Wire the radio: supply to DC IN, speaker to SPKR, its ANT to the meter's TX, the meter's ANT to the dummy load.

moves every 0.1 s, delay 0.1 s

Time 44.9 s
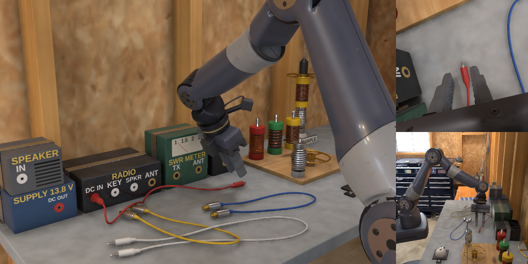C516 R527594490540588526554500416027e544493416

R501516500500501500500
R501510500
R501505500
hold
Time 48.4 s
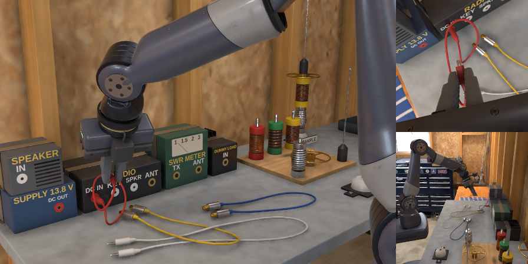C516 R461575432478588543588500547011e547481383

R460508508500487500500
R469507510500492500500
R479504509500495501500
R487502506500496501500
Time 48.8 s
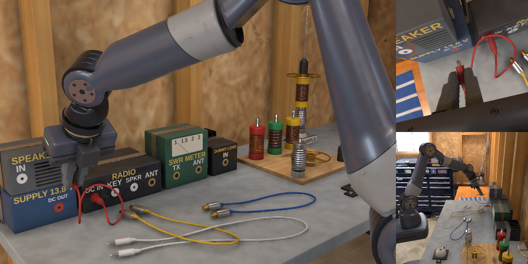C516 R445578435471588538579499561011e535486387

hold
R500500501
hold
hold
R501503501
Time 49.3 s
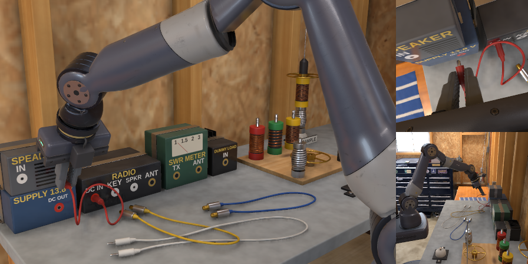C516 R443579436469587538578500563011e532488389

R501507501
R500513501499500500500
R499517502
R499520502
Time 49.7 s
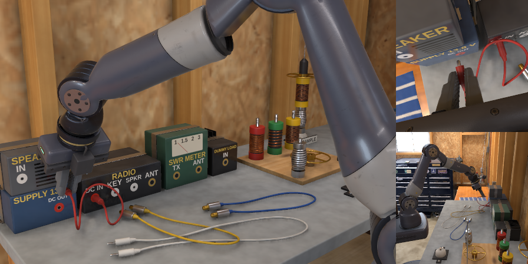C516 R442583437470588537578500563011e531489389

R500521502
R500520502
R499517503
R497510504
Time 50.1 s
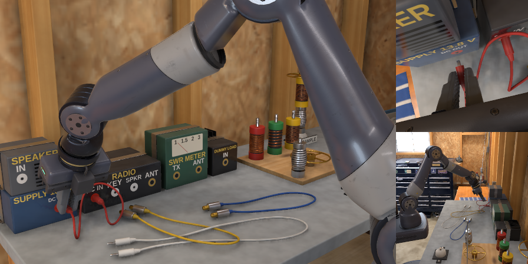C516 R442592438470588537578500563011e526492391

R497504505
R496500506
R496500506
R496500507
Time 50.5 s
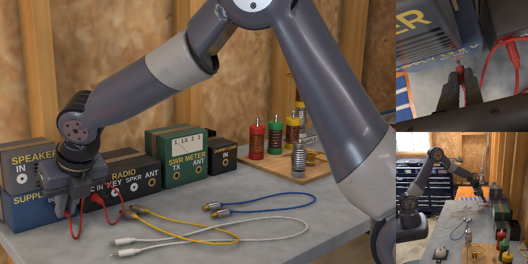C516 R440594440470588537578500563011e524494393

R496499508
R494499508500500500500
R493499510
R493499510
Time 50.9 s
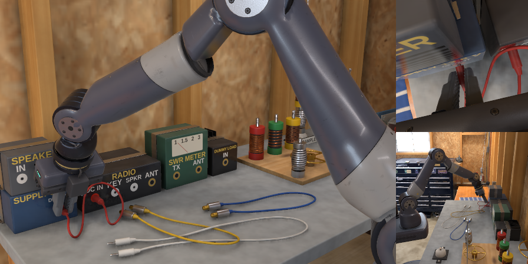C516 R438594442471589536578500563011e522495394

R494499508
hold
hold
R496499506
R498499503
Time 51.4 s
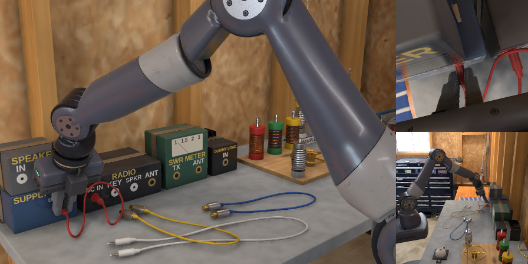C516 R438594442471589535578500563011e521496395

R500499501
R502499499
hold
hold
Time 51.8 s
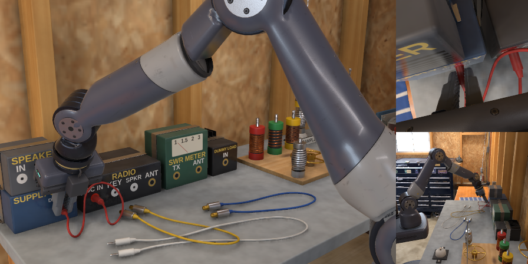C516 R438594442470588536578500563011e522495395

R502499500500500500516
hold
hold
hold
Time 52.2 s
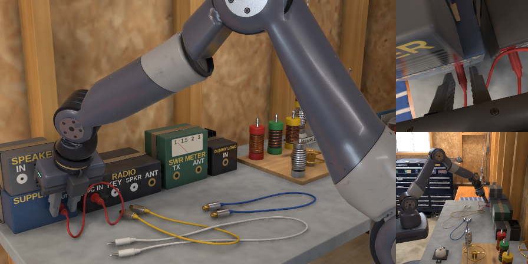C516 R438594442470588536578500563027e522495394

hold
R502496499
R503493497
R505487494
R508481492500499500500
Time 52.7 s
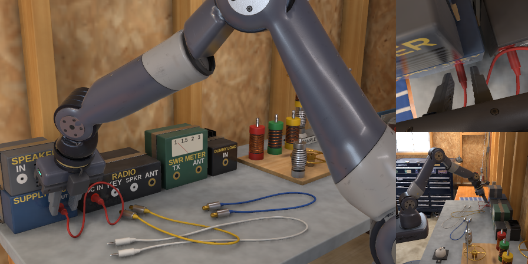C516 R439593442470588536578500563027e523494394

R511475487500496500500
R513471483500492500500
R517471479500486500500
R520477478500480500500
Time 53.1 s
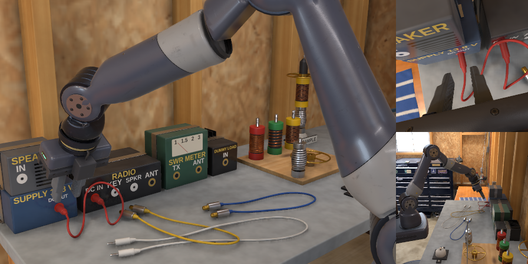C516 R443583436467588535573500568027e531488390

R523486480500474500500
R526494482500471499500
R528500484500469499500
R528505486500468500500
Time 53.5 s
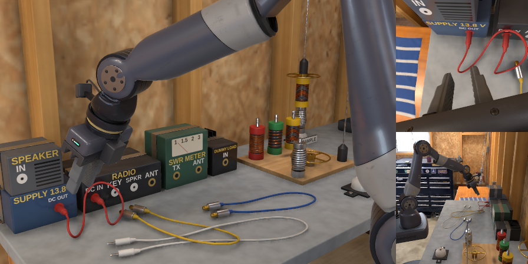C516 R453576427457588521544500590027e546482386

R527512491500468500500
R525518495500469500500
R521522498500473500500
R517521501501477500500
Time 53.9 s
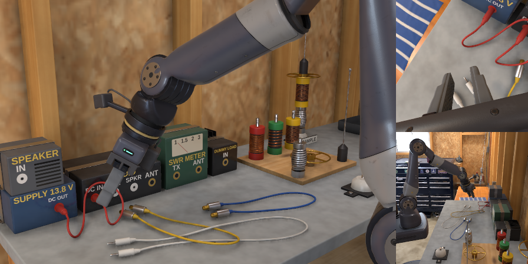C516 R464581423453588498498501600027e552480387

R512517501501483500500
R507511501500490500500
R504505501500495499500
hold
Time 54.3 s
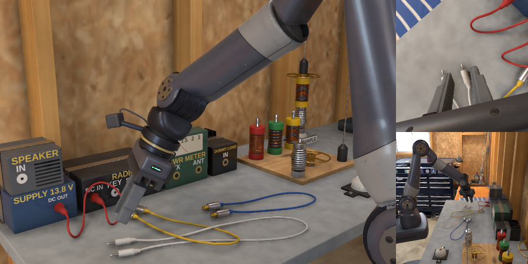C516 R470588423454588487473500596027e549482392

R501500500500500500500
hold
hold
R500503500
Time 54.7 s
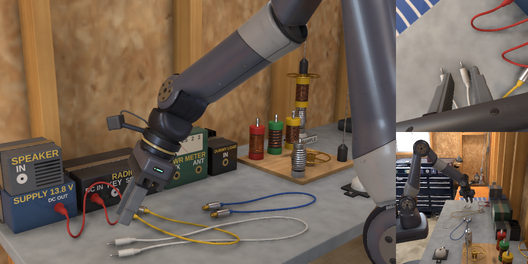C516 R470589423455588486472500596027e549482392

R500508500500499500500
R500515500501498500500
R501520500501497500500
R501520499
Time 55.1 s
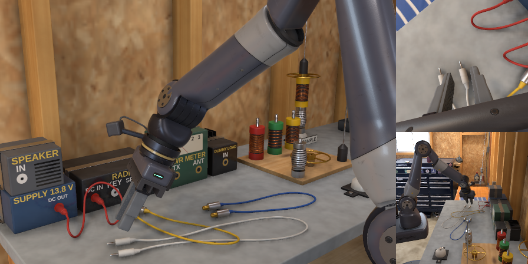C516 R470593423455588486470500595027e547483394

R500517500
R500510500
R501505500
hold
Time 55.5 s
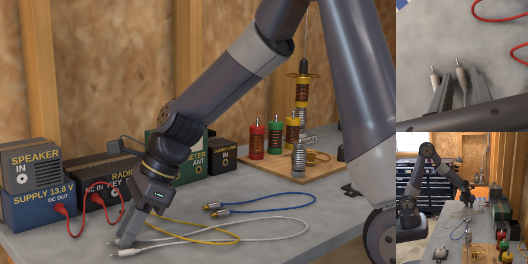C516 R470600423455588485469500595027e543485397

hold
R501501500500500500473
hold
hold
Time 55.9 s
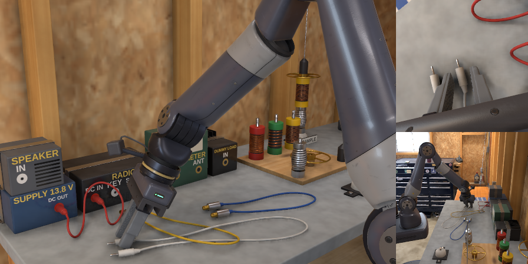C516 R470600423455588485469500595022e543485397

hold
hold
hold
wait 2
R500498501
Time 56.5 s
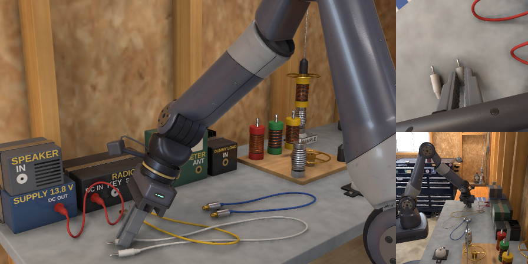C516 R470600423455588485469500595010e543485397

R501494501
R502487501500502500500
R503482503500504500500
R505480508500509500500
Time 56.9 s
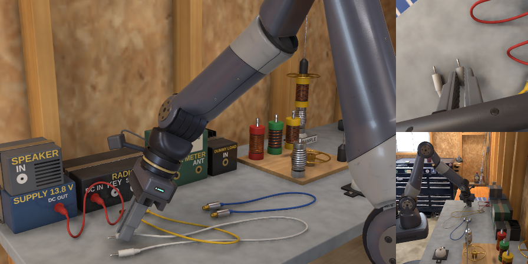C516 R470596423455588486471500596010e544484396

R507479513500514500500
R510480518500520500500
R513483522500525500500
R513487525500528500500
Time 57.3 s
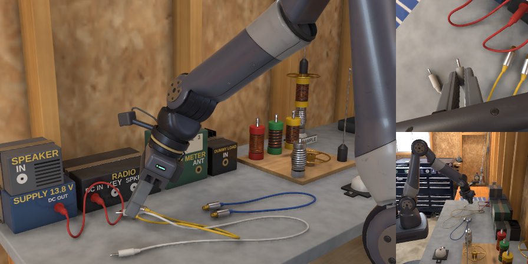C516 R474588430453588498495500600010e551481391

R511488528500529500500
R508488532500530500500
R504488535500530500500
R499489537500529500500
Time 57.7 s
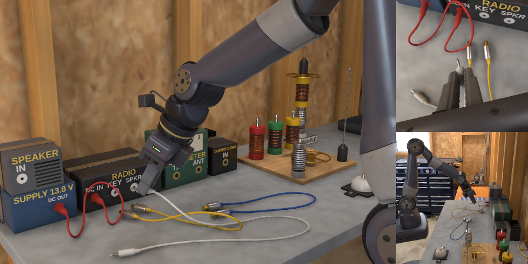C516 R478582443457588518538500592010e556480388

R496490538500528500500
R496492534500524500500
R497493527500519501500
R498495520501514501500
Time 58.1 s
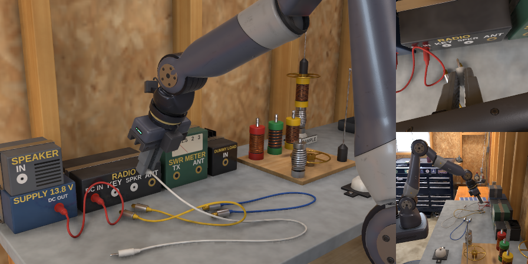C516 R476579458467588533570500571010e552481392

R499497512501509500500
R499498505
hold
hold
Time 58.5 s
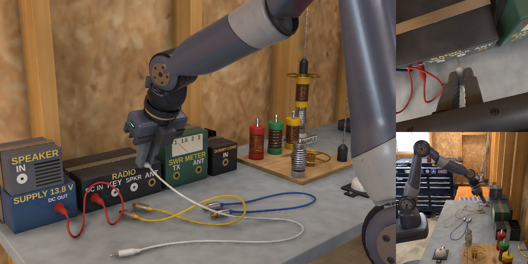C516 R475578463471588537578499563010e549482394

hold
R501504500
R501508500499500500500
R500514501
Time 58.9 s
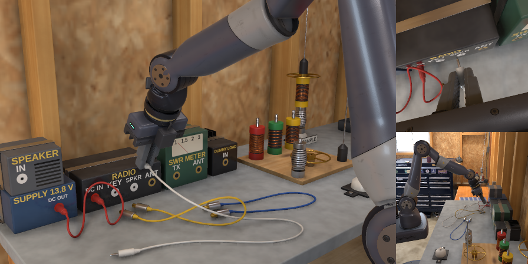C516 R475579463471588537578500563010e549482394

R499519501
R500524501
R500523501500500501500
R499521501
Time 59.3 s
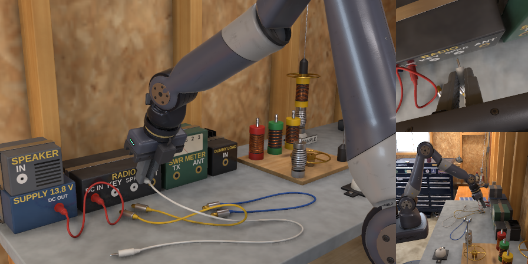C516 R475588463470588536578500563010e546484397

R498516502
R497510504
R496504506
R496501507
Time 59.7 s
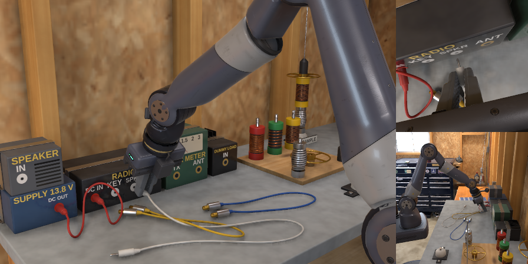C516 R474594465470588536578500563010e542487401

R496500507
R495499507
R493499509
R492500509
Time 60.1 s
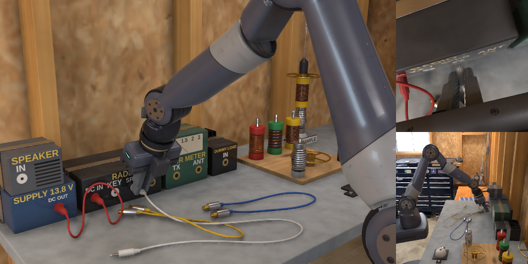C516 R472594467470588536578500563010e540488403

R492500509
R492500510
R493500508
hold
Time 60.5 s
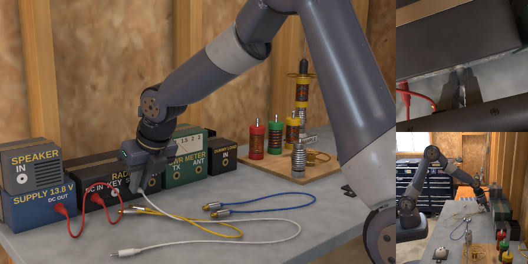C516 R471594469471589535578500563010e538490404

R493500508
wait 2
R495500505
R497500503
R500500501
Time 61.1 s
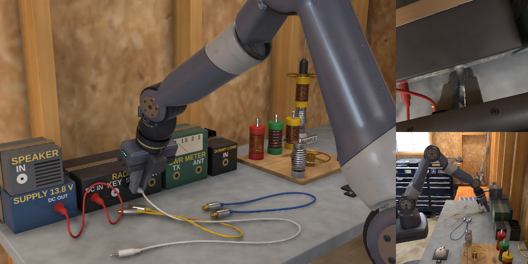C516 R471594469472589535578500563010e538490405

R501500499
R501500498
hold
hold
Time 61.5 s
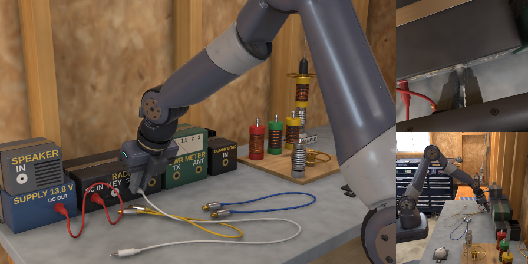C516 R471594469470588536578500563010e539489404

R501499499499500500516
hold
R501499499500500500500
hold
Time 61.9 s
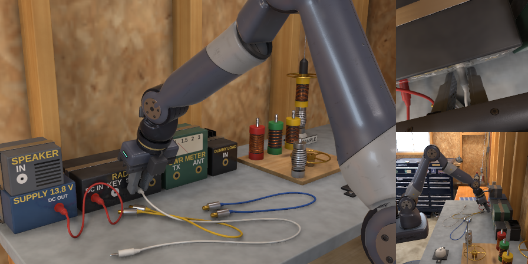C516 R471594469470589536578501563024e539489404

R502498499
R503496498
R504491496
R506485494
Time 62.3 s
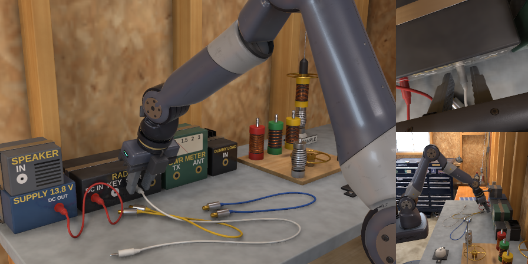C516 R471594468470588536578501563026e539488403

R508481488500498500500
R509478481500494500500
R510479473500488500500
R509483464500481500500
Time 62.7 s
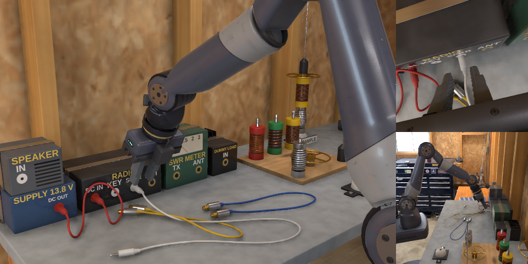C516 R474586463469588535575501566026e546484397

R508488456500476500500
R507494452500472500500
R504500453500470500500
R500504454500469500500
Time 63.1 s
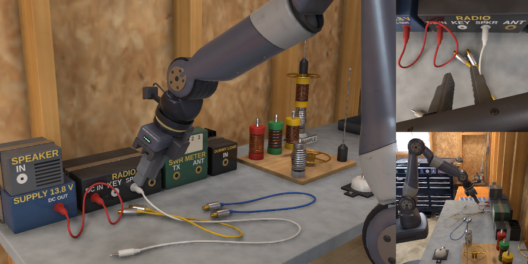C516 R478580445459588523549500587026e556479388

R495509456500469500500
R492513459500470500500
R492513464499473500500
R494512468499475500500
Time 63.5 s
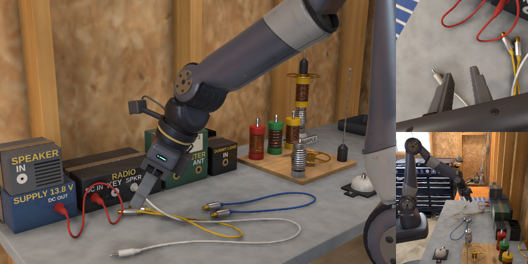C516 R476584425453588502505500600026e558479385

R495510474500480500500
R497506483500487500500
R499503491500493500500
hold
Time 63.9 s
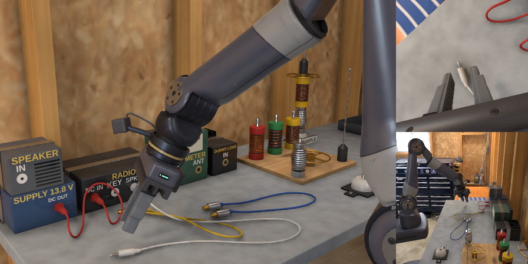C516 R474588414454588488475500597026e554480387

hold
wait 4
R500500501
hold
hold
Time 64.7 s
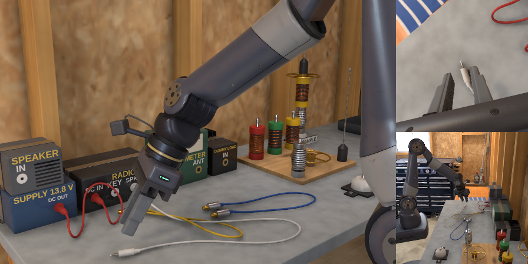C516 R473589413455588487473500596026e553480387

hold
R501503500500499500500
R501509500500497500500
R500516500500496500500
R500520500500496500500
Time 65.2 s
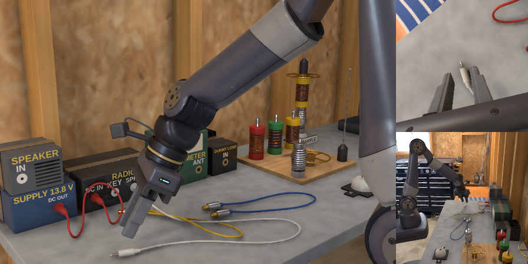C516 R473590414455588486471500596026e552480388

R500519500
R500516500
R501511500
R501505500
